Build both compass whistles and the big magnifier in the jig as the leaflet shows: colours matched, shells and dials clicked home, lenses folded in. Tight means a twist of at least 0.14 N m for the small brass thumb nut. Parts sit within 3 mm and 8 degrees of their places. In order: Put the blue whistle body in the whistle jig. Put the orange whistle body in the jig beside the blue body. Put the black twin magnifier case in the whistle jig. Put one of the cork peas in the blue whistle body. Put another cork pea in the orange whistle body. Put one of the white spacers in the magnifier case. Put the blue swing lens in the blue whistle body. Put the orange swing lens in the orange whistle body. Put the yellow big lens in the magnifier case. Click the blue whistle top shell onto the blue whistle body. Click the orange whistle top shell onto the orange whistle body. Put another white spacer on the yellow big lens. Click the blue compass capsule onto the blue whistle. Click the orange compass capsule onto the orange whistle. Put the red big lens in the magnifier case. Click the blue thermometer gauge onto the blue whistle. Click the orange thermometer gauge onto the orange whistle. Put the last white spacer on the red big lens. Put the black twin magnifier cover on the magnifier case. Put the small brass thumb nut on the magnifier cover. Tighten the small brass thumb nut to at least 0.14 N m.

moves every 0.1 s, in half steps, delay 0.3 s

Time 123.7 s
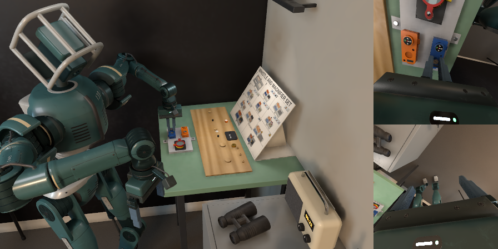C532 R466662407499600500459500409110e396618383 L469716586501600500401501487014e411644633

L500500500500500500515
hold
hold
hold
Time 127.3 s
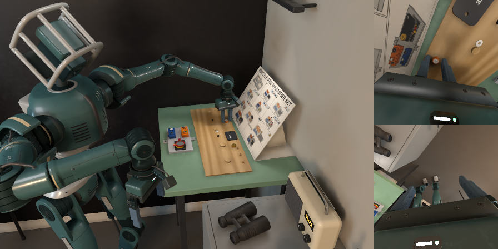C532 R466662407499600500459500409110e396617383 L539719610501600499407500463022e467640611

hold
L498494498
L492466495
L481442492
L444452481
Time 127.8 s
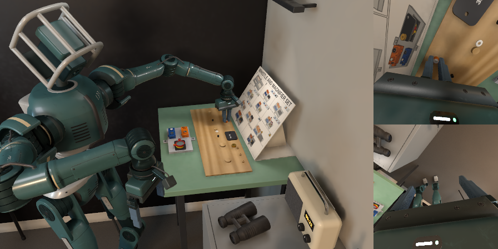C532 R466662407499600500459500409110e396617383 L539719610501600499407500463014e467640611

L409478465
L388494455
L376500452
L368502449e400522541
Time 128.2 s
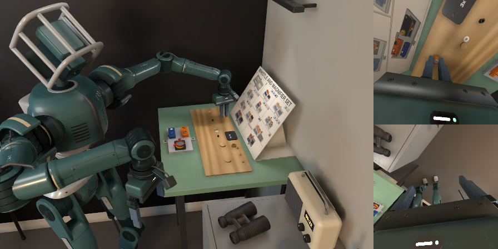C532 R466662407499600500459500409110e396617383 L530710606501600500407501463013e455638621

L368502447e407524531
L380502450e420520520
L395506460e435512512
L434516476e463506505
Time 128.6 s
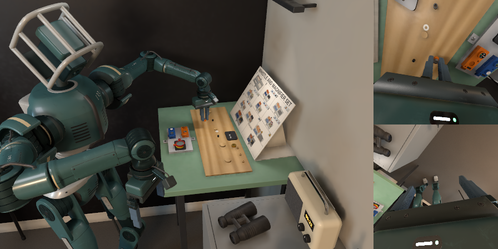C532 R466662407499600500459500409110e396618383 L503710596502600500407502463013e433642630

L471524489
L492520495500500502500
L498510500
hold
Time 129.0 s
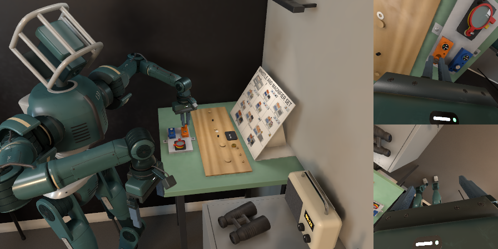C532 R466662407499600500459500409110e396617383 L485712589501600500407501463013e424644632

hold
hold
L500502500
L502506500
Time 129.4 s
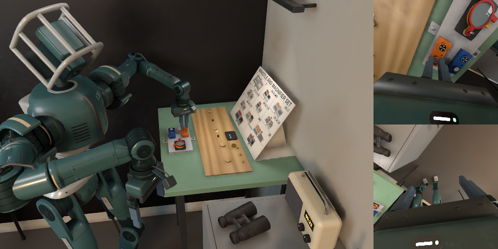C532 R466662407499600500459500409110e396617383 L484714589501600500407501463013e424644632

L502508500
L500510500
L500514500
L500520500
L500526500498500500500
